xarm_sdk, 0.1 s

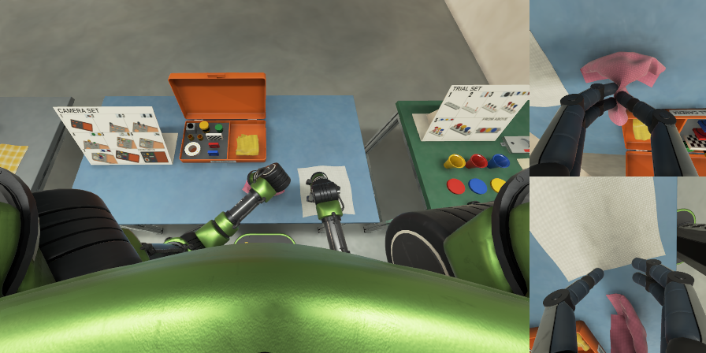R 351 -210 92, 3 0 -100, -98 17 -3, 39, tips 0 -29 146, 12 28 147, -12 28 146. L 373 10 123, 18 -10 -98, 20 98 -7, 0, tips 0 7 143, 12 -8 146, -12 -8 145. Base. Head 0 69. Camera 88 -1 953, 36 0 -93, 0 -100 0
right.set_servo_cartesian([351.1, -210.2, 92.3, -178.2, 0.4, -99.8])
right.set_gripper_position(265)
right.move_thumb(0.0, -28.5, 145.9)
right.move_index(11.5, 27.7, 146.5)
right.move_middle(-11.5, 28.0, 146.3)
left.set_servo_cartesian([373.4, 9.6, 123.0, -176.1, 11.1, 169.0])
left.set_gripper_position(0)
left.move_thumb(0.0, 6.6, 143.1)
left.move_index(11.5, -7.9, 145.6)
left.move_middle(-11.5, -7.9, 145.2)
base.move(0.0, 0.0, 0.0)
head.move(0.0, 68.7)

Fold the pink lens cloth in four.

right.set_servo_cartesian([351.1, -210.4, 92.2, -178.2, 0.4, -99.8])
right.move_thumb(0.0, -28.7, 145.9)
right.move_index(11.5, 27.8, 146.4)
right.move_middle(-11.5, 28.1, 146.2)
left.set_servo_cartesian([356.0, 10.1, 107.6, -174.9, 10.3, 171.2])
left.move_thumb(0.0, 0.1, 140.5)
left.move_index(11.5, -0.2, 142.3)
left.move_middle(-11.5, -1.0, 142.2)
base.move(0.0, -0.1, 0.0)
head.move(0.0, 68.6)
